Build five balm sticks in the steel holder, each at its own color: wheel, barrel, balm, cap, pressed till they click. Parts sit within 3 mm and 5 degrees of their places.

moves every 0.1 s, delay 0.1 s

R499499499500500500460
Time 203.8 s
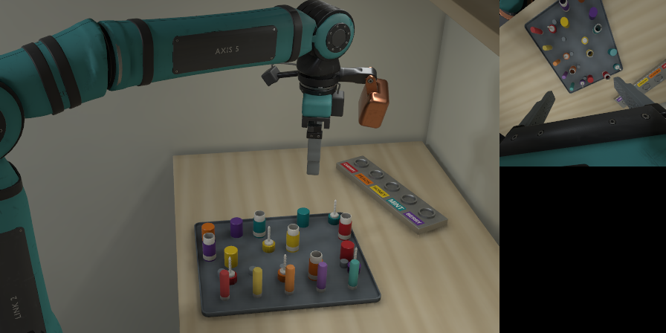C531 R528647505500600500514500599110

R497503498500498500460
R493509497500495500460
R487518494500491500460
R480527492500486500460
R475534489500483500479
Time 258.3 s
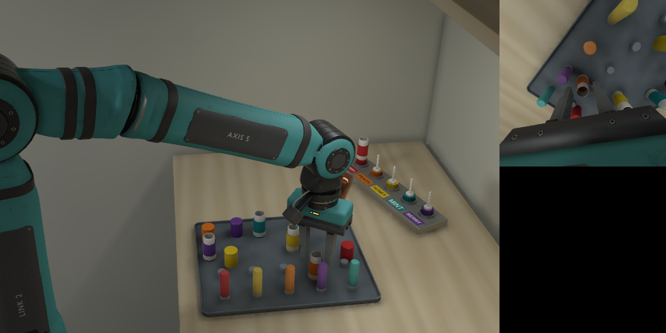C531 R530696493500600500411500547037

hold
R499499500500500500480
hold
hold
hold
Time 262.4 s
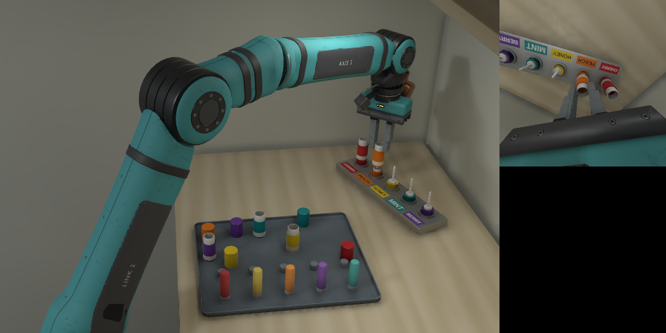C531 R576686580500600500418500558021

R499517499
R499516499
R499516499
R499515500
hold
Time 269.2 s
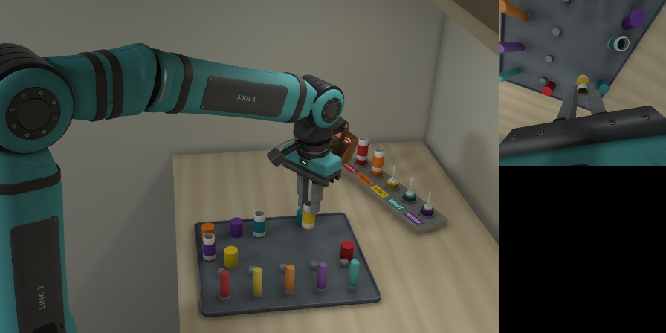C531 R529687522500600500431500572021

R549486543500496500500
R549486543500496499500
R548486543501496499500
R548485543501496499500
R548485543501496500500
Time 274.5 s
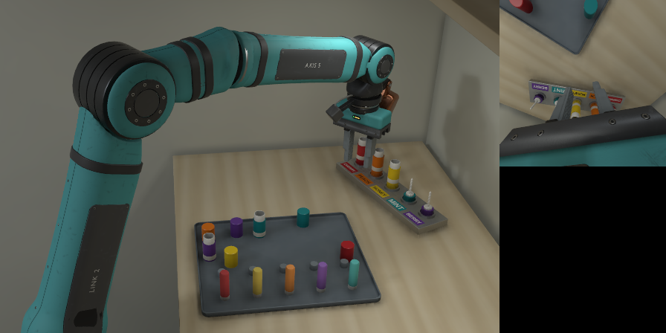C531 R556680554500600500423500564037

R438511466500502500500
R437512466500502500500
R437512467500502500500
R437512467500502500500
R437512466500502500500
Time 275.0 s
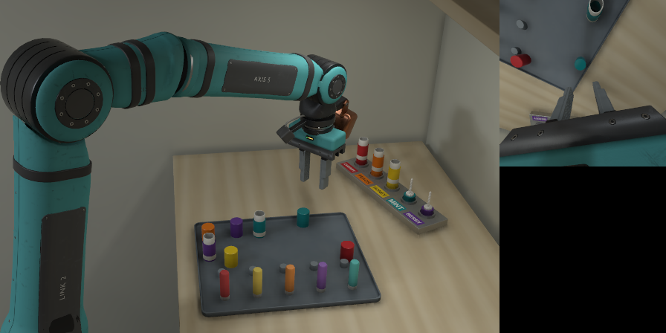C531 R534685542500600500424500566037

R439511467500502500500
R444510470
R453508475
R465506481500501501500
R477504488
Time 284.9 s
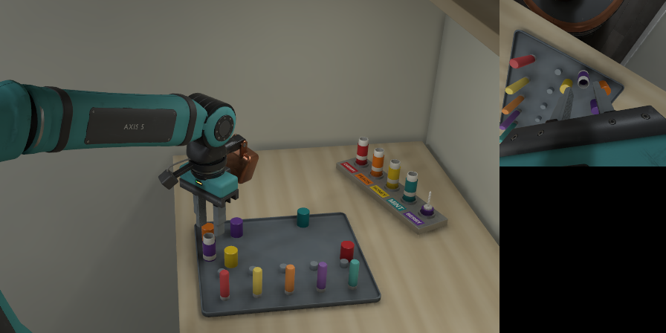C531 R480690509500600500427500568037

R498500500
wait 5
R499499501
hold
hold
hold
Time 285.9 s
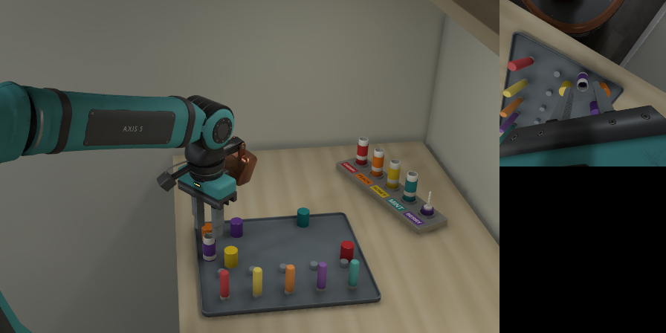C531 R479691509500600500427500568037

hold
R499507499
R500515499
R500518499
R499515499
hold
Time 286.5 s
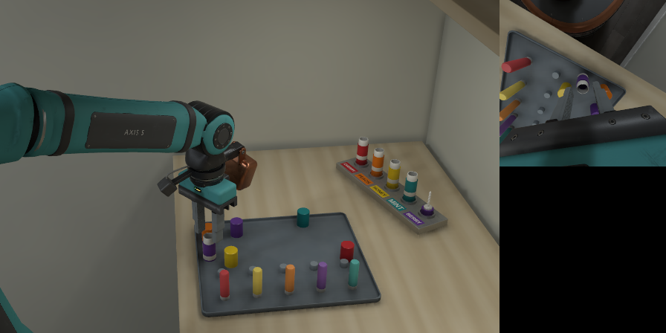C531 R479694509500600500427500568037

R499503500
hold
hold
hold
R499499499500500500479
hold
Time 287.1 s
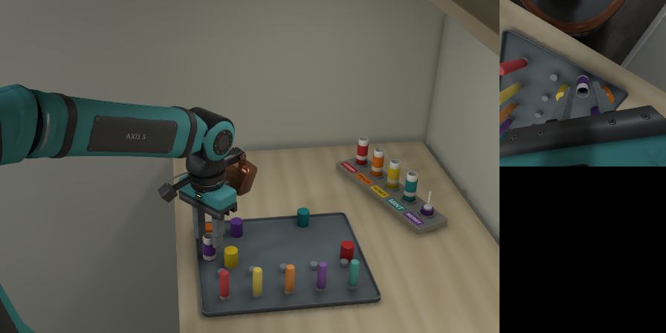C531 R479696509500600500427500568037

hold
R499499500
R499498500
R499490500
R500481500
R505470501500499499500
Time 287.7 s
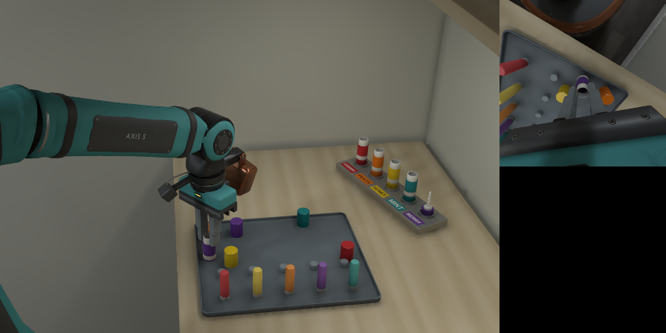C531 R479696509500600500427500568021

R512465503500497500500
R522466506500496500500
R531470509500496500500
R539476512500495500500
R545481514500495500500
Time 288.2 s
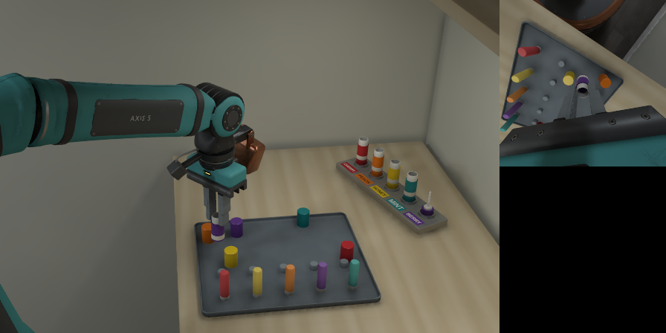C531 R485684510500600500424500565021

R550486515500494500500
R554489516500494499500
R559492517500494499500
R562494517500494499500
R566495518500493499500
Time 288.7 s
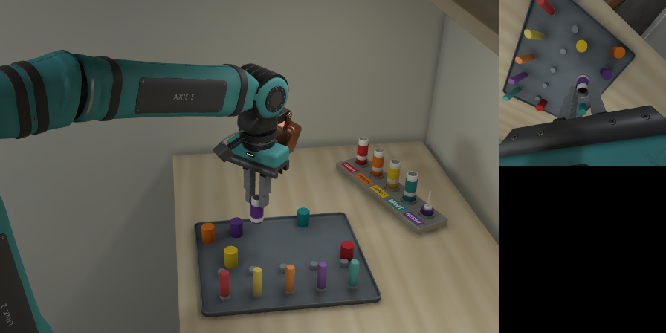C531 R505678516499600500419500559021

R568495519500493499500
R569495519500493499500
R569496519500493500500
R569496519500493500500
R569496519500493500500
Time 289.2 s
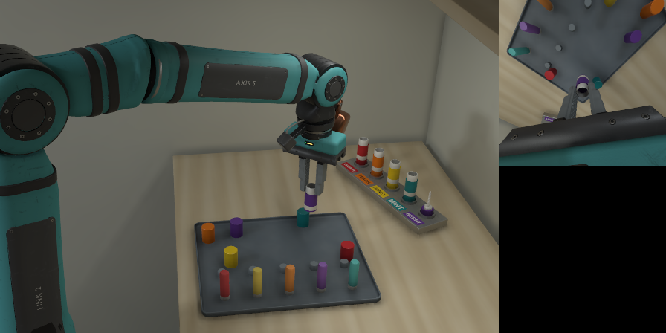C531 R533677523500600500414500551021

R569495520500493499500
R569495520500493499500
R569495519500493499500
R569496519500492499500
R570496519501492499500
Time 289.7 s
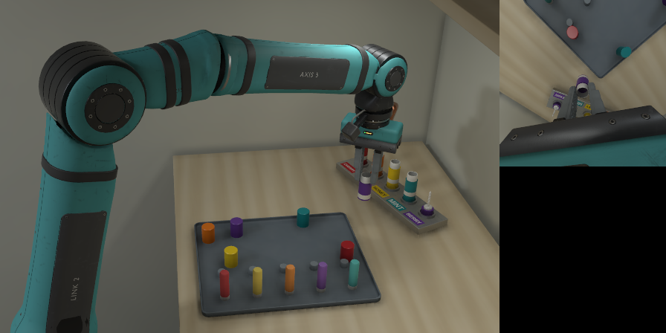C531 R561675531499600499410500543021

R568496519501493500500
R564497518500494500500
R556498516500494500500
R542503511500495499500
R526507507
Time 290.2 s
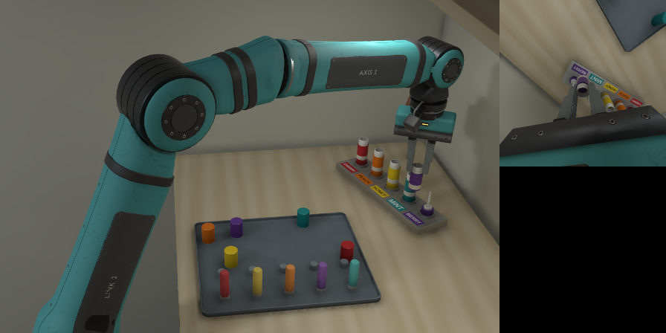C531 R588674538499600500406499534021

R513506503
hold
R501500500
hold
hold
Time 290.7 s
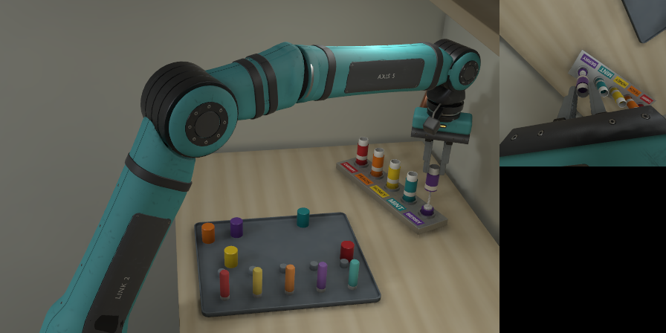C531 R595677540500600500405500531021

R499505499
R499513499
R499522499
R499528499
R498527499
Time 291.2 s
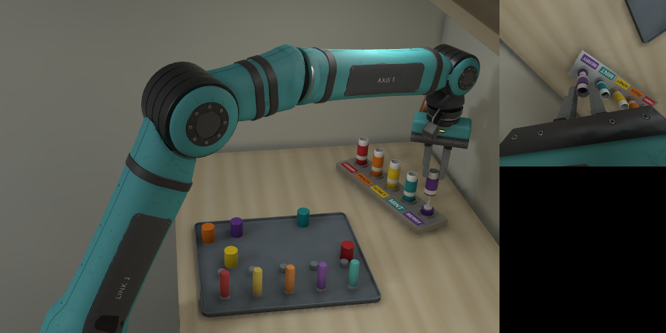C531 R595680540500600500405500531021

R498522499
R499518499
R499516499
R499515499
R499517500
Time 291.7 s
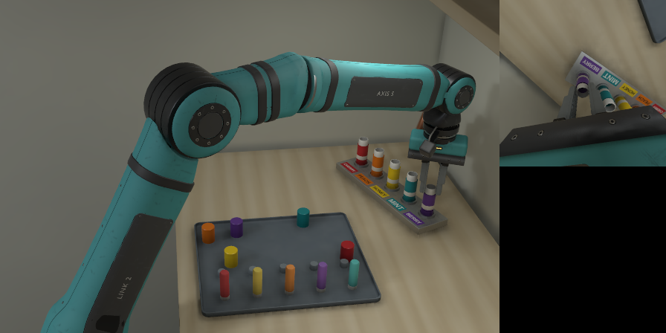C531 R595689540500600500405500531021

R500516500
R500515500
R500509500
R500503499
R499502499
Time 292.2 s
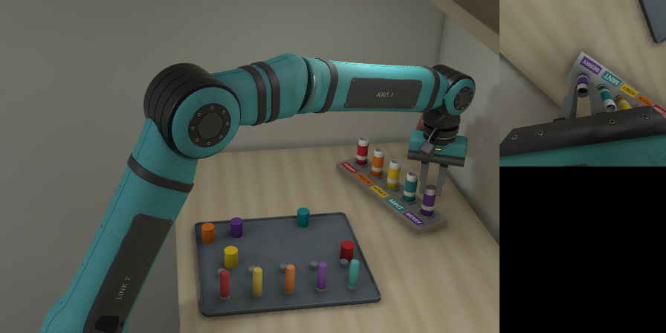C531 R595689540500600500405500531021

R499501499
hold
hold
R499502499500500500510
hold
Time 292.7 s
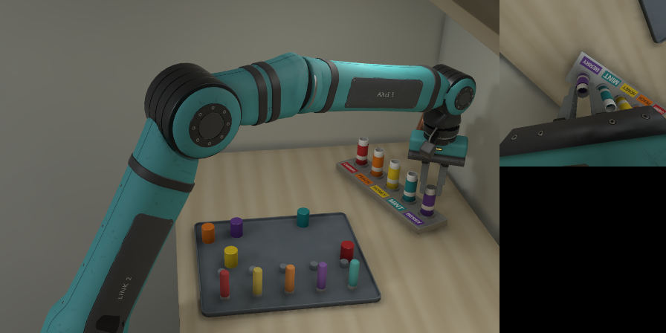C531 R595689540500600500405500531022

hold
hold
R498495499
R499488500
R497481499
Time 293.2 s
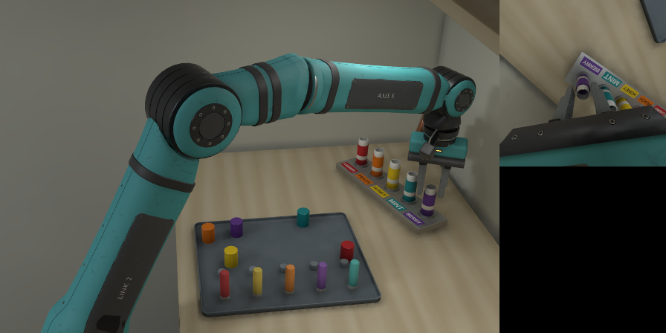C531 R595690539500600500405500531031

R487477492500502500500
R473479484500505500500
R458486475500508500500
R447493468500510500500
R440499465500511500500
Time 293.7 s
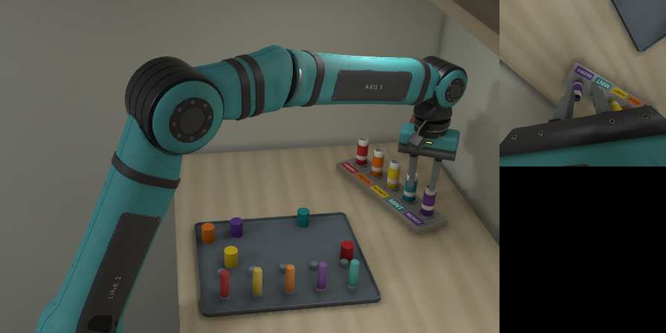C531 R587683535500600500407500536031

R438501463500512500500
R436502463500512500500
R437502463500512500500
R436502462500512500500
R437502462500511500500
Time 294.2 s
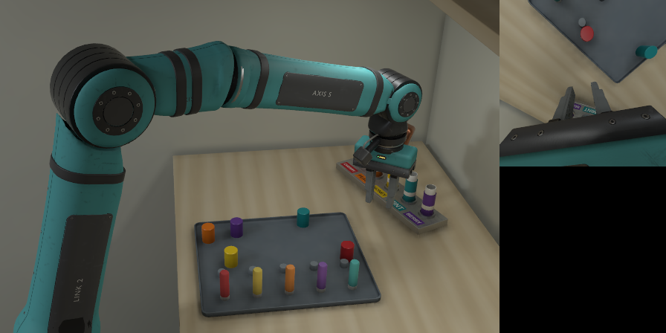C531 R565684522500600500413500549031

R436502462500511500500
R437502463500511500500
R437503463500512500500
R437503463500512500500
R437503462500512500500
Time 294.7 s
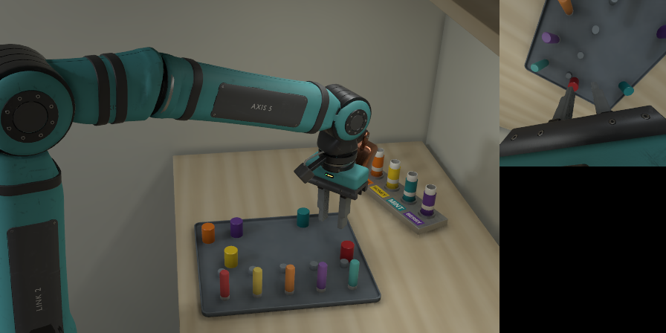C531 R539686508500600500422500563031

R437502462500512501500
R437502462500511501500
R437502463500511501500
R436503463500511500500
R437503463500512500500
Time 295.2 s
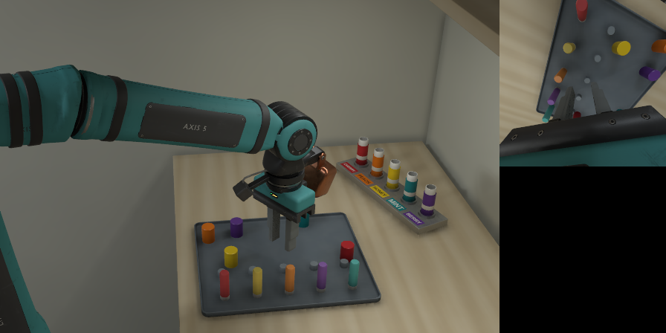C531 R512687493500600500434500575031

R441502465500511500500
R448502469500510500500
R459501476500507500500
R470501483499505500500
R483500490499503501500
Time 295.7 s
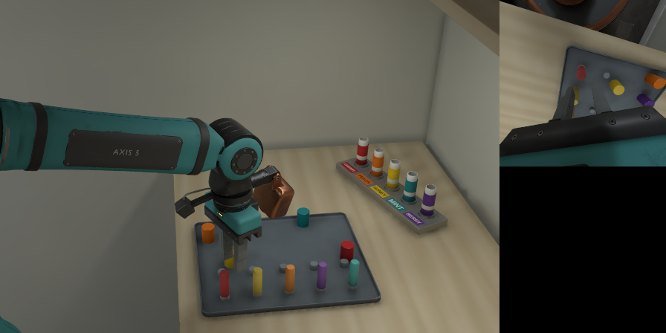C531 R492688481501600501445500583031

hold
hold
R498499500500500500500
hold
hold
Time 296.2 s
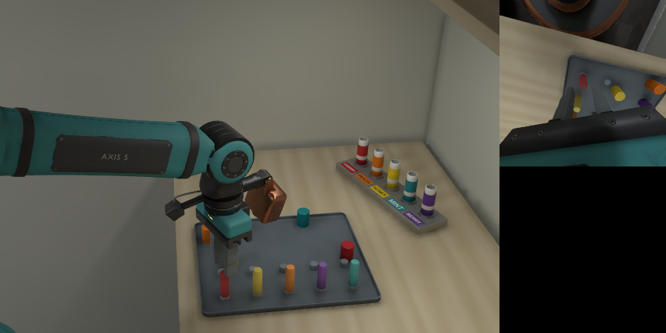C531 R487689479500600500447500585031

R499507500
R500513501
R500516501
R500513501
R499508500
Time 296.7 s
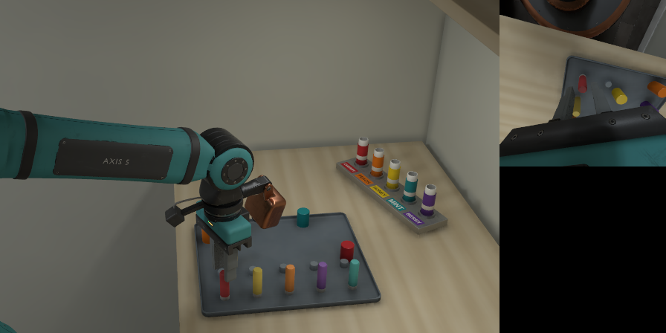C531 R487692479500600500447500585031

hold
hold
hold
hold
R499499500500500500482
hold
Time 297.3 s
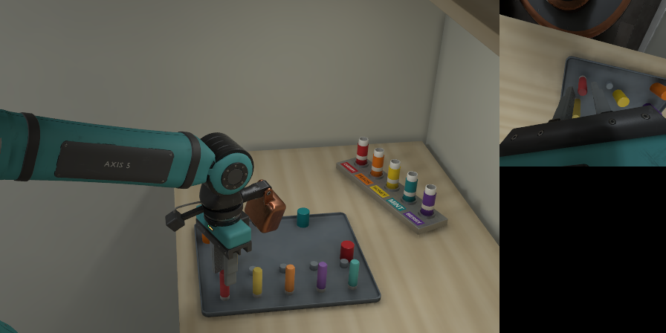C531 R487694479500600500447500585031

hold
hold
R500494500
R500486500
R503478505
R508473513
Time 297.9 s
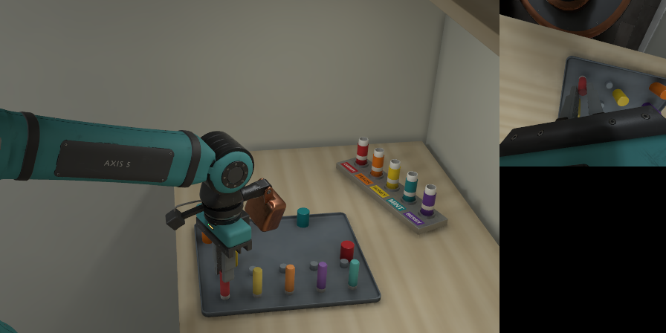C531 R487693479500600500447500585016

R516474526
R526480540
R533486550
R537489556
R539490558
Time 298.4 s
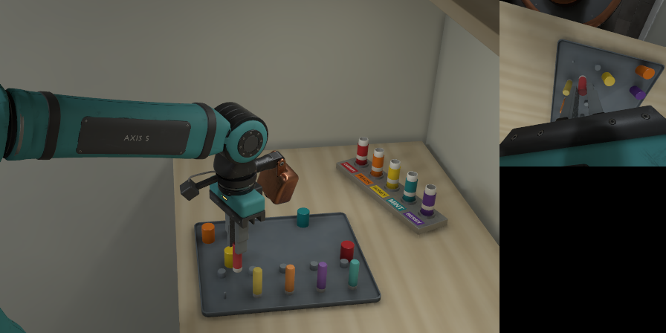C531 R495684489500600500447500585016

R539490559
R539490559
R539491559
R538491559
R538491558
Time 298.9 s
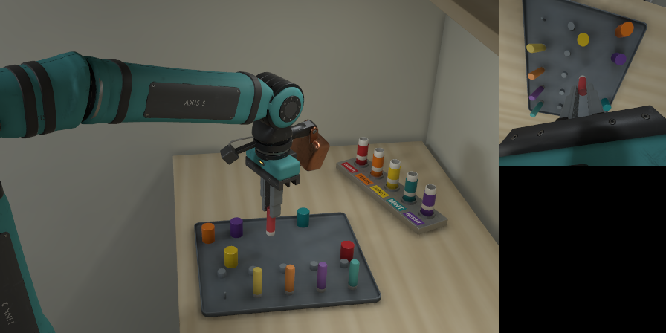C531 R511680513500600499447500585016

R538490558
R539490558
R539490558
R539490558
R538490558
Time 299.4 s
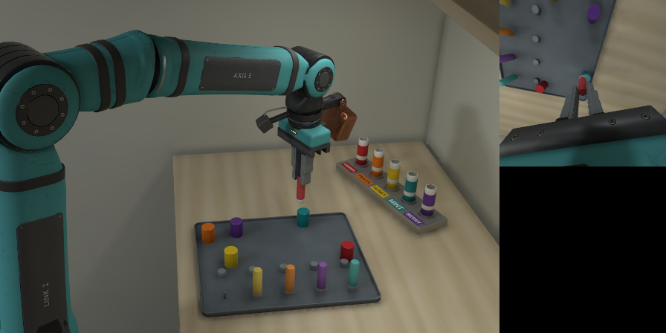C531 R528677536500600499447500585016

R539490558
R538490558
R539490558
R539490558
R539490557
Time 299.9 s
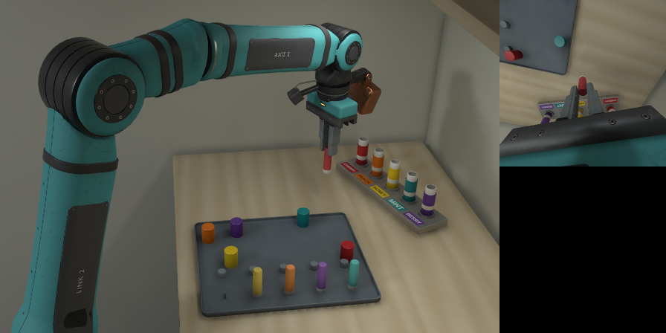C531 R544673559500600499447500585016

R538490557
R538490558
R536491556
R534493551
R528497541
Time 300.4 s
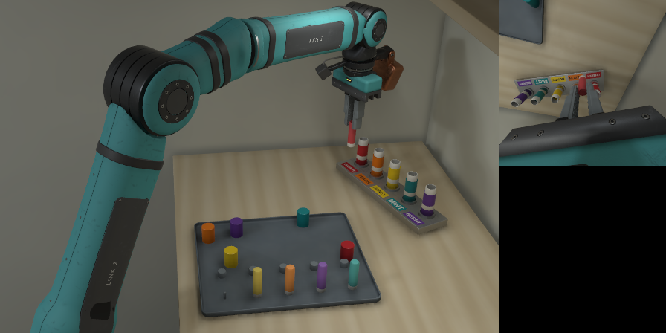C531 R560670582500600499447500585016

R519503528
R510505516
R504504507
hold
hold
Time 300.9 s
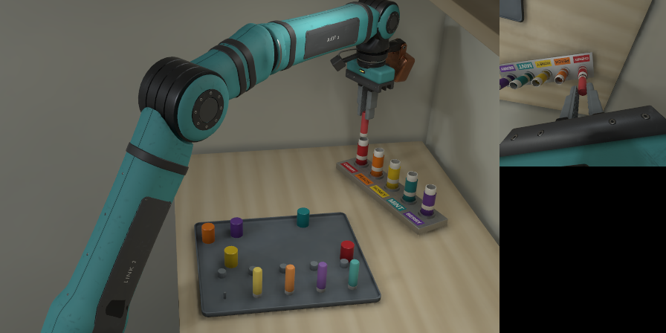C531 R568671593500600500447500585016

hold
R499502499
R499506499
R499510499
R499512499
R499514499
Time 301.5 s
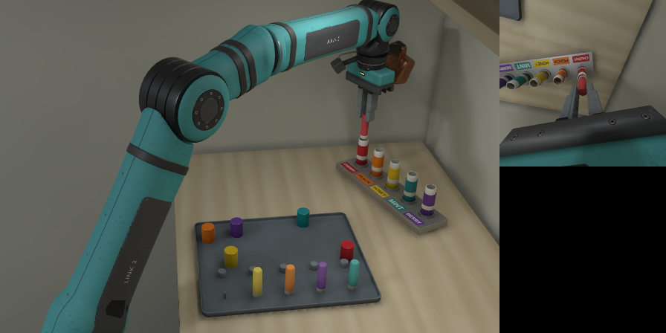C531 R569673594500600500447500585016

R499516499
R499521499
R499524499
R499523499
R499517499
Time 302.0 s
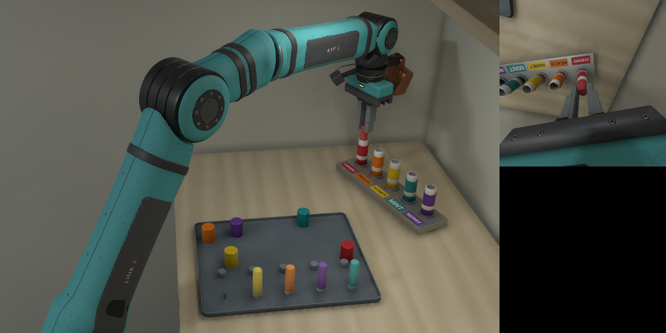C531 R569681594500600500447500585016

R499510499
hold
hold
hold
R499500499500500500515
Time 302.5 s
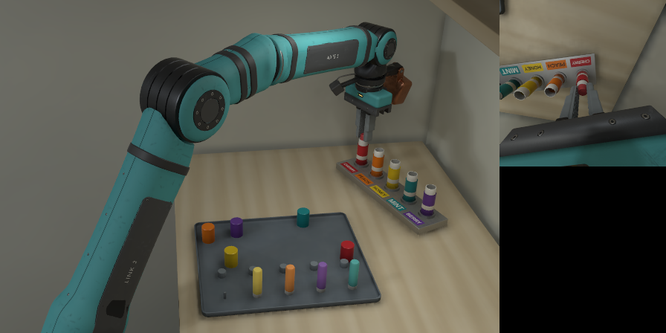C531 R569685594500600500447500585016

hold
hold
R499498499
R499493499
R499484499
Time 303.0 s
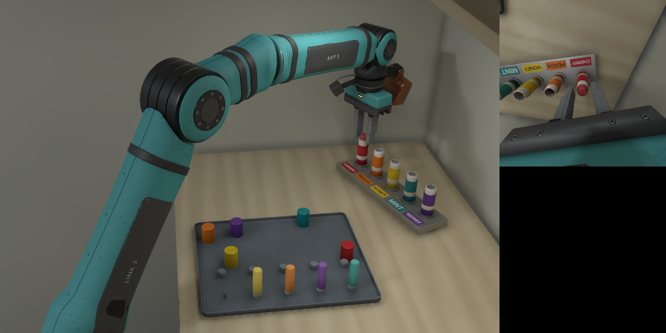C531 R569686594500600500447500585031

R495480490
R489481476
R482487460
R476494447
R473499439
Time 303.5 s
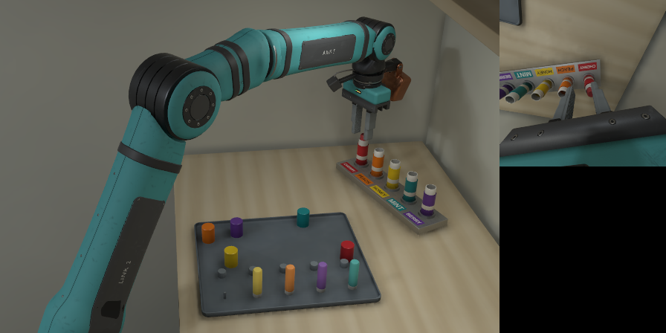C531 R566681588500600500447500585031

R471502436
R470503434
R470504434
R470504434
R470504434
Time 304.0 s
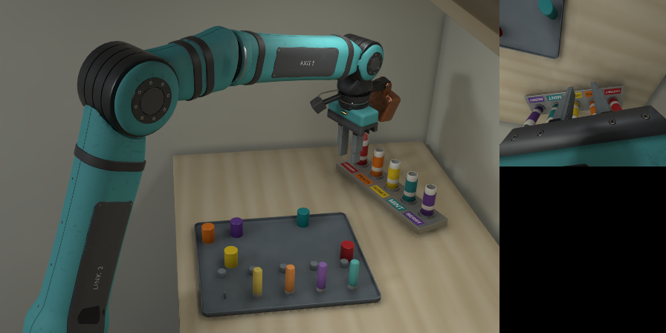C531 R554682561500600500447500585031

R471504434
R471504434
R471504434
R470504434
R470504435
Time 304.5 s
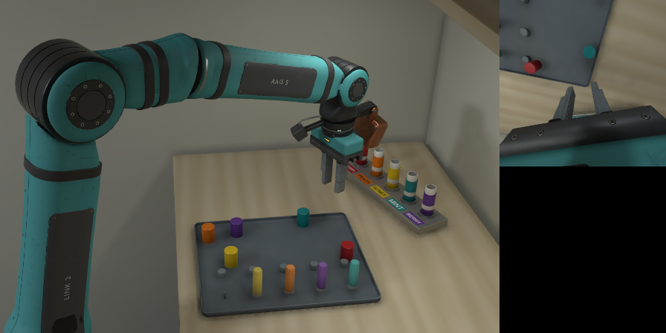C531 R543684538500600500447500585031

R470504435
R471504435
R471504434
R471504434
R470504434
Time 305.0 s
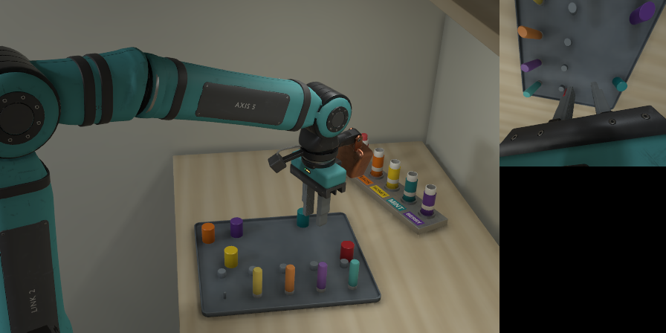C531 R530686509500600500447500585031

R471504437
R474503442
R478503452
R483502463
R488501476
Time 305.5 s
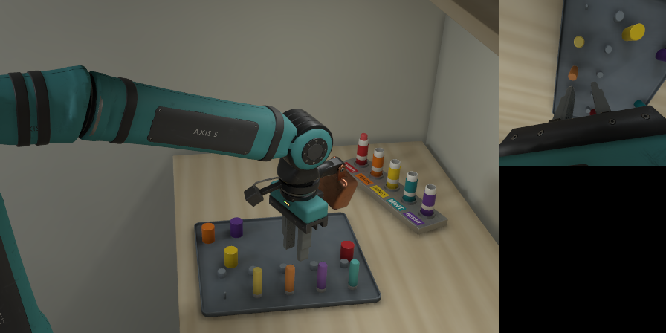C531 R519688487500600501447500585031

R494500487
hold
R499499498
hold
hold
R499506500
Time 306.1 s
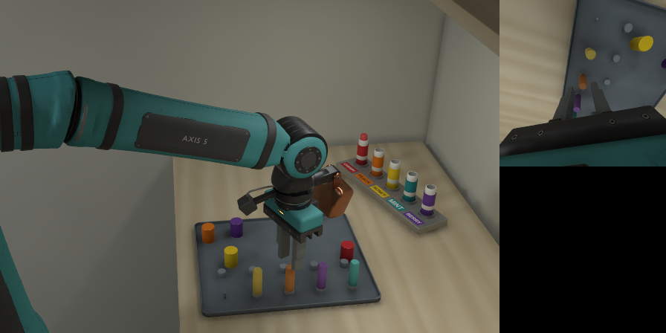C531 R517689482500600500447500585031

R500513500
R500516500
R500513500
R499507499
hold
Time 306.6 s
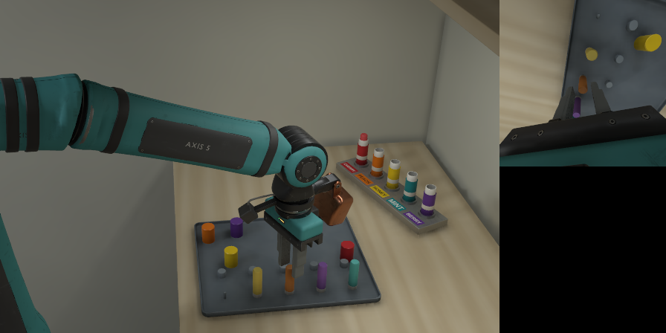C531 R517693482500600500447500585031

hold
R499500500
hold
hold
hold
R499498499500500500482
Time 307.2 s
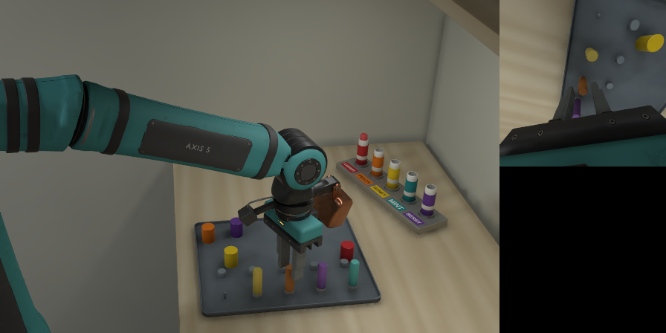C531 R517694482500600500447500585031

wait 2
R499499500
R499498500
R499491500
R500482501
R504474508
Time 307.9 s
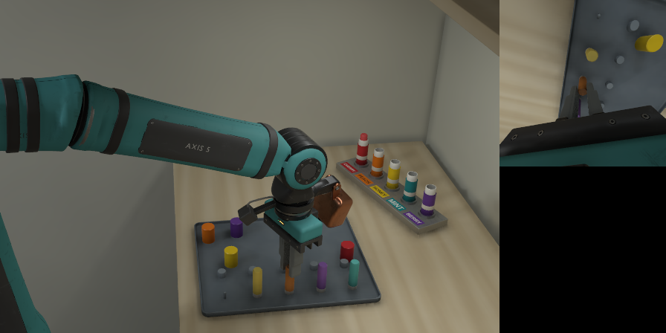C531 R517693482500600500447500585016

R510472518
R518475533
R525481545
R529486554
R532488558
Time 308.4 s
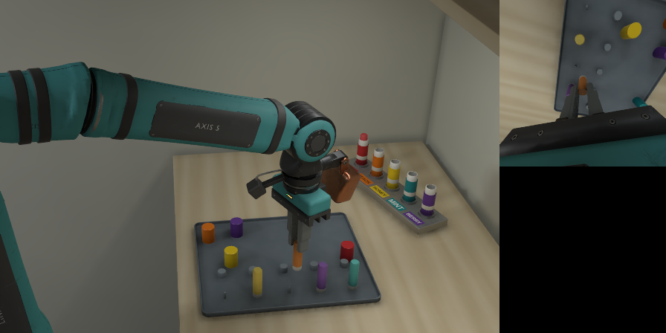C531 R521685488500600500447500585016

R532489559
R533488560
R532488560
R533488559
R533488559
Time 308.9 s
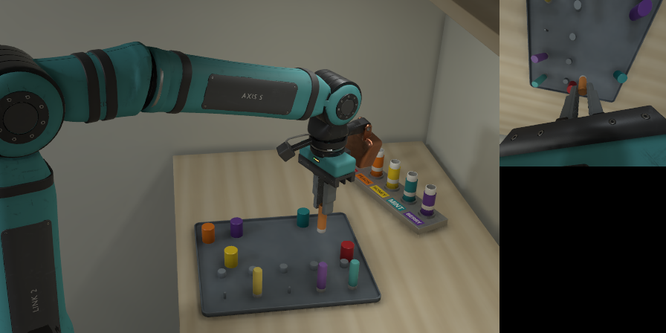C531 R536680514500600499447500585016

R533489559
R532488559
R532488559
R532488559
R533488559
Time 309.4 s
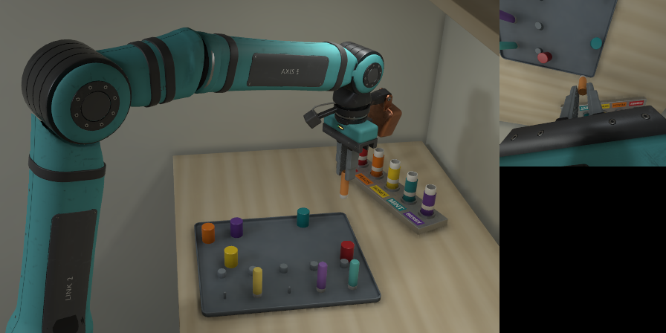C531 R550675537500600499447500585016

R533489559
R533488559
R533488559
R532488559
R530490554
